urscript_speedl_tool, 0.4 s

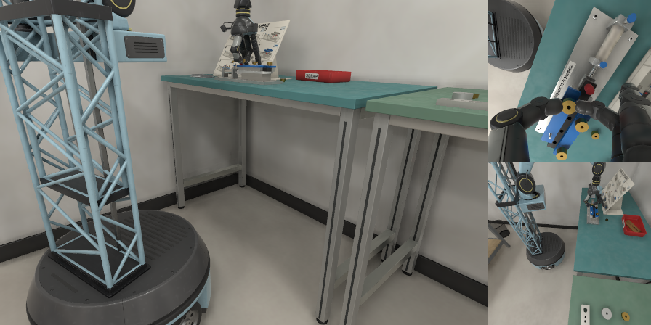R -6 22 1297, 0 100 0, 45 0 89, 17, tips 0 -23 157, 30 101 175, 0 18 159, -30 108 171. Base. Camera 951, 0 35 94, 100 -1 0

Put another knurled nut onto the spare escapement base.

speedl(in_tool([0.001, 0.000, 0.000, -0.01, 0.00, 0.73]), a=5)
rq_move(251)
set_thumb([0.000, 0.000, 0.000])
set_index([0.000, 0.000, 0.000])
set_middle([0.000, 0.000, 0.000])
set_ring([0.000, 0.000, 0.000])
set_base([0.000, 0.000, 0.000])
